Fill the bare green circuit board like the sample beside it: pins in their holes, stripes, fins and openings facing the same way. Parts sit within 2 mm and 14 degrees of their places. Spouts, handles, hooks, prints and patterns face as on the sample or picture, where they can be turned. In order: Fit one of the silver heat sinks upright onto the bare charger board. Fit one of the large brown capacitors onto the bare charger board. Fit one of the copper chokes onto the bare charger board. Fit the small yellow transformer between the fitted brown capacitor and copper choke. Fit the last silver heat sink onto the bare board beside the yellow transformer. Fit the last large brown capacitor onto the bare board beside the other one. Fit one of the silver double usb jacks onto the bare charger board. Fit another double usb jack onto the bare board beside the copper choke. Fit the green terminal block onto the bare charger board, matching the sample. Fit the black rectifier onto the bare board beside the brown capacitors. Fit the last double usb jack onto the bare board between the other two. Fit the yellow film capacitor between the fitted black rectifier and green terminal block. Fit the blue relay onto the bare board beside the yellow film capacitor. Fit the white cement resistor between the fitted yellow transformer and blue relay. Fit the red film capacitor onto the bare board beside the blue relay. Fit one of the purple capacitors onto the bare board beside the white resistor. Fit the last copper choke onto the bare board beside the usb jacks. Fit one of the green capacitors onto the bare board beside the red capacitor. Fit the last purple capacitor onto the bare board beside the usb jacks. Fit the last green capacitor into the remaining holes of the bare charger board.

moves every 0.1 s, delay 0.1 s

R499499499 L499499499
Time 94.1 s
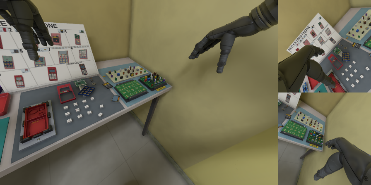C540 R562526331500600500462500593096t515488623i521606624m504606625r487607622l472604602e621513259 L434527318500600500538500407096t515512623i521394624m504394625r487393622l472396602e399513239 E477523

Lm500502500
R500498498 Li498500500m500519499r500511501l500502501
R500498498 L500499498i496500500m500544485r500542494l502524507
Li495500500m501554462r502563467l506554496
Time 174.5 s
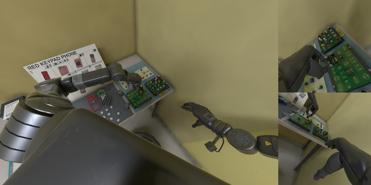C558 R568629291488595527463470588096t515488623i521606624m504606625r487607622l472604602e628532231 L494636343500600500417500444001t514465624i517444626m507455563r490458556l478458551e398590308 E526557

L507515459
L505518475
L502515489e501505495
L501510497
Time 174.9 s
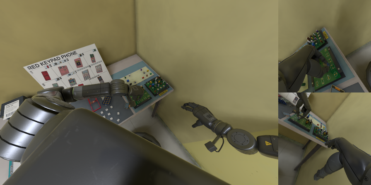C558 R568629291488595527463470588096t515488623i521606624m504606625r487607622l472604602e628532231 L497643323500600500417500444001t514465624i517444626m507455563r489457555l478458551e398596302 E526557

Lt508464481
hold
L500499500
hold
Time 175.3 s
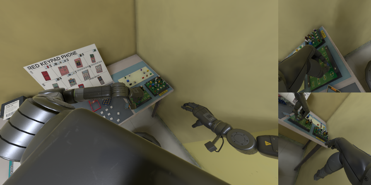C558 R568630291488595527463470588096t515488623i521606624m504606625r487607622l472604602e628532231 L497645323500600500417500444001t515465624i517443626m507455563r489457555l478458551e398597302 E526557

hold
L499500500501496499500
L499500501502493498500
L499501500501495498500
L500503500
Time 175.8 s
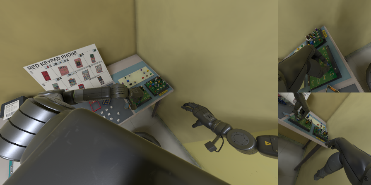C558 R568630291488595527463470588096t515488623i521606624m504606625r487607622l472604602e628532231 L497645323502600501420502440001t515465624i517443626m507455563r489457555l478458551e397598300 E526557

L500504500
L500505500
L500506500
L500506500
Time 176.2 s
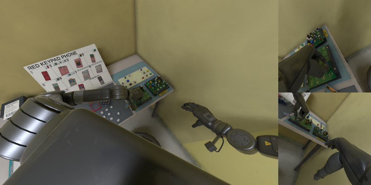C558 R568630291488595527463470588096t515488623i521606624m504606625r487607622l472604602e628532231 L497646324503600501421503438001t515465624i517443626m507455563r489457555l478458551e397598299 E526557

L499507500
L499509500
hold
Lt505465482i507537478
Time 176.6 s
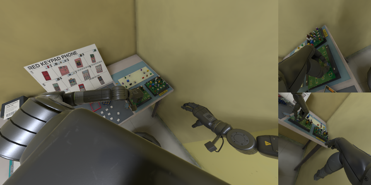C558 R568630291488595528463470588096t515488623i521606624m504606625r487607622l472604602e628532232 L497647324503600502421504438001t515465624i517444625m507455563r489457555l478458551e397599299 E526557

L499507500
L499504500
L499502500
L499501500
hold
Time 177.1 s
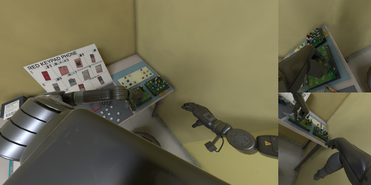C558 R568630291488595528463470588096t515488623i521606624m504606625r487607622l472604602e628532231 L497646324503600501421503438001t514465623i516443626m507455563r489457555l478458551e397598299 E526557

hold
L500500500t502481493i503520491
L500499500t501500500i500501500
L500499500t500501500i499499500
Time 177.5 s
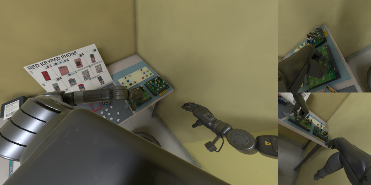C558 R568629291488595527463470588096t515488623i521606624m504606625r487607622l472604602e628532231 L496646324503600501421503438002t515466624i519443626m507455563r489457555l478458551e397598299 E526557

Lt500501500i498499500
L500498500t500501499i499499499
L500497500t500502499i499498499
L500494500t500507500i498492499m500502503r500502504l500501503
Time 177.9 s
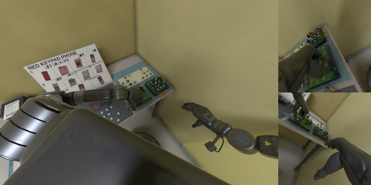C558 R568630291488595527463470588096t515488623i521606624m504606625r487607622l472604602e628532231 L496646323502600501421503438005t514468623i517440626m507455563r489457555l478458551e397598299 E526557

L500490501t501506501m500502505
L500484502t501503501i499495500m500501507r500502507l501502506
L501481506r500500504l501501503
L503486519r500500504
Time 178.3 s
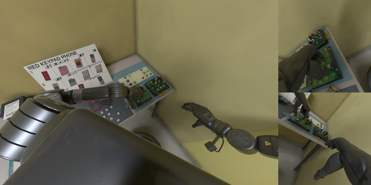C558 R568629291488595528463470588096t515488623i521606624m504606625r487607622l472604602e628532231 L497641324503600501421503438014t515474624i515433625m507457569r490459562l478460556e397597301 E526557

L506494535500501501500m500500502l500500502
L509498551500502501500i500501500m500500502r500500502
L511499562500502500500m499500502r500500502
L512499567499502500500m499500502l501500501
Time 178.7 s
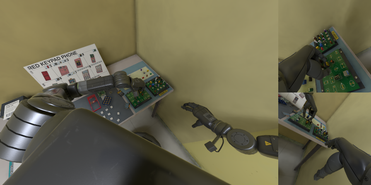C558 R568630291488595527463470588096t515488623i521606624m504606625r487607622l472604602e628532231 L500638345502600501420502440013t515473624i515433625m507457572r490459565l478460558e404595310 E526557

L511499568r500501501l501500501
L511499568500502501500m500499502
L511500567l500500501
L511503565501502500500
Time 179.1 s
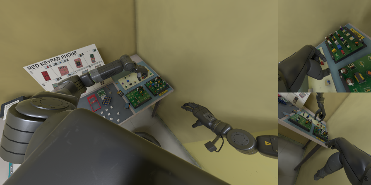C558 R568630291488595527463470588096t515488623i521606624m504606625r487607622l472604602e628532231 L505638371500600499418500442013t515473624i515433625m506457574r490460566l479461559e415595318 E526557

L510507560
L508513544501501501500
L505517528
L501514513
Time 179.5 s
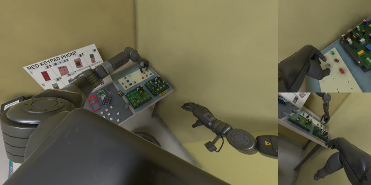C558 R568630290488595527463470588096t515488623i521606624m504606625r487607622l472604602e628532231 L509643394500600499417499444014t515473624i515433625m506456574r490460566l478461559e432593327 E526557

L499508503
hold
hold
hold
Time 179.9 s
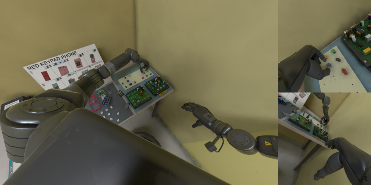C558 R568630290488595527463470588096t515488623i521606624m504606625r487607622l472604602e628532231 L509646397500600500417500444014t515473624i515433625m506456574r490460566l478461559e436593327 E526557

L500504499t500498500i500502500
L500508499500499500500t500496500i500504500
L499507499t500496500i500504500
L500503499t500496500i500505500
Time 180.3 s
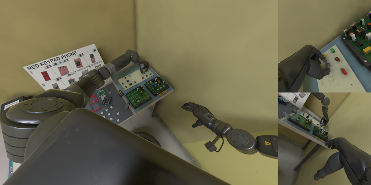C558 R568630290488595527463470588096t515488623i521606624m504606625r487607622l472604602e628532231 L509648397500600500418499443010t515470624i515436625m506456574r490460566l478461559e437594327 E526557

L500500500t500496500i500505500
Li500505500
Lt500496500i501505500
L500499499t500494498i501507498m500500499
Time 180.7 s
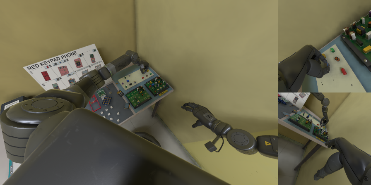C558 R568630290488595527463470588096t515488623i521606624m504606625r487607622l472604602e628532231 L509649397500600500418500443004t515467624i516441626m506456575r490460566l478461559e437594327 E526557

Lt502479492i504520491m500500497r500500497l501500498
L499498499t504467484i506532482
L499493499t505464482i506534480m500500497r500500497l501500497
L500488498t506464482i506535480m500500497r500500497
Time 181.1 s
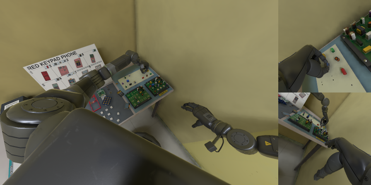C558 R568630290488595527463470588096t515488623i521606624m504606625r487607622l472604602e628532231 L509649397500600500418500443000t514465624i517443625m506456572r490460564l479461558e437594327 E526557

L500478495m500500497l501500498
L499471489m500500497r500500497l500500498
L499476472m500500497l500500498
L499486454t508464481m500500497r500499497l500499498e470501490
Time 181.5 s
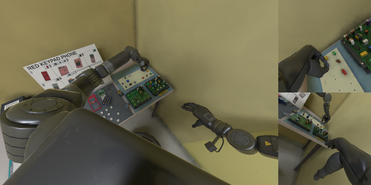C558 R568630290488595527463470588096t515488623i521606624m504606625r487607622l472604602e628532231 L509639393500600500418500443000t513465624i516443625m506456568r490460560l479460555e433592327 E526557

L499494441
L499497433m500500497r500499498l500499498
L500500430
L500501430499501500500
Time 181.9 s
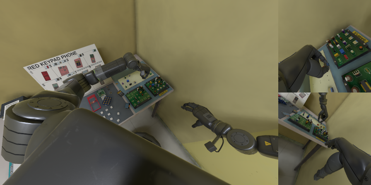C558 R568630291488595527463470588096t515488623i521606624m504606625r487607622l472604602e628532231 L509637367500600501418500443000t514464624i516443625m506456565r490459558l478459552e420594321 E526557

L500503431m500499498r500499499l500499499
L500507435
L500513450
L500516465r500499499
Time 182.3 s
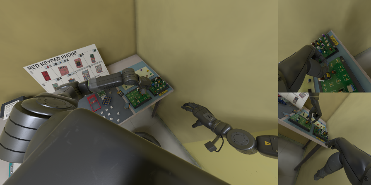C558 R568630291488595527463470588096t515488623i521606624m504606625r487607622l472604602e628532231 L509639338500600500417500444001t514464624i516443625m506455563r490458557l478458551e412599313 E526557

L500513482
L500508494
L500504499
hold
